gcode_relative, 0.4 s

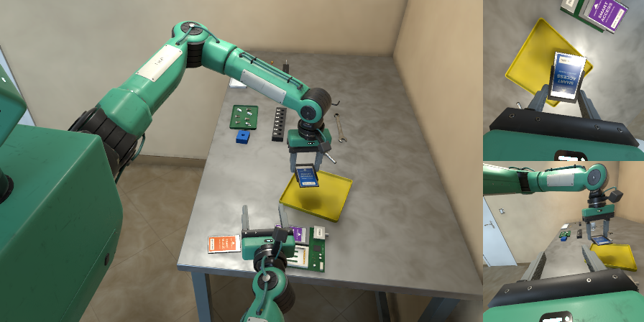R 401 314 155, -27 96 -2, 96 27 0, 74. L 482 554 97, -1 -1 -100, -96 -28 1, 59. Camera 484 -271 828, -17 73 -66, 98 22 -1

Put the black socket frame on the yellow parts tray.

T1 G91 G1 X6.2 Y-20.0 Z6.7
T2 G91 G1 X34.1 Y21.3 Z-51.1 A0.0 B0.0 C0.0 S49.1
